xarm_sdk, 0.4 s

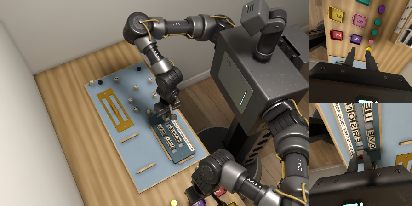R 383 -79 900, 0 0 -100, 99 15 0, 16. L 420 330 998, 0 0 -100, 99 13 0, 31. Base. Camera 655 539 2061, -18 -51 -84, -94 34 -1
right.set_servo_cartesian([382.8, -78.6, 899.5, -179.9, -0.1, 98.6])
right.set_gripper_position(122)
left.set_servo_cartesian([419.8, 330.4, 997.7, -180.0, 0.0, 97.7])
left.set_gripper_position(238)
base.move(0.0, 0.0, 0.0)

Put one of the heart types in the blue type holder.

right.set_servo_cartesian([382.9, -78.6, 882.5, -179.9, -0.1, 98.4])
right.set_gripper_position(0)
left.set_servo_cartesian([419.7, 330.3, 997.8, -180.0, 0.0, 97.7])
